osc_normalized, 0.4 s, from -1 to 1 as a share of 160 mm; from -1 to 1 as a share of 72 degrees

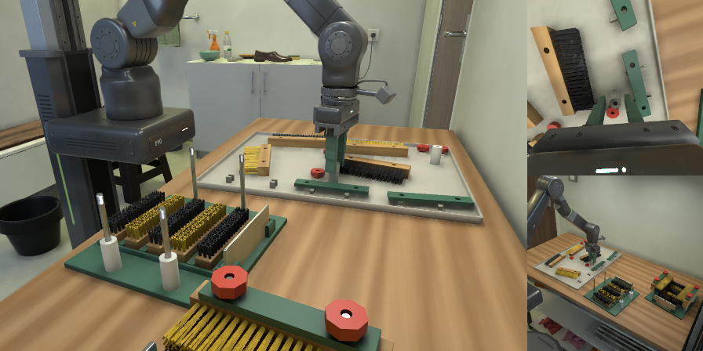R 609 -111 46, 0 0 -100, -23 -97 0, 33. Base. Camera 693 -799 301, -30 88 -38, 95 32 -1

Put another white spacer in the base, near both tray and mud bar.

[0.000, -0.002, 0.000, 0.000, 0.000, 0.000, 0.80, 0.000, 0.000, 0.000]
